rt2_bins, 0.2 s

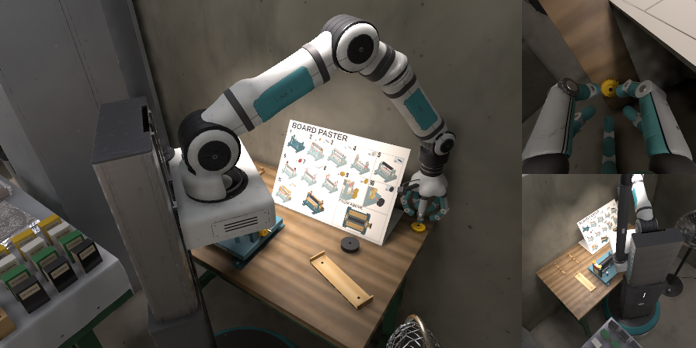R 660 12 73, 0 0 -100, 73 69 0, 48, tips 0 -34 147, 29 -10 146, 19 25 146, -18 25 146, -29 -10 146. Base. Camera 1 -697 841, 19 81 -56, 95 -29 -9

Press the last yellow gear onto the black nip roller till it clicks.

0 128 130 123 128 128 128 176 128 128 128 131 127 129 130 131 129 126 130 129 125 127 129 128 128 128
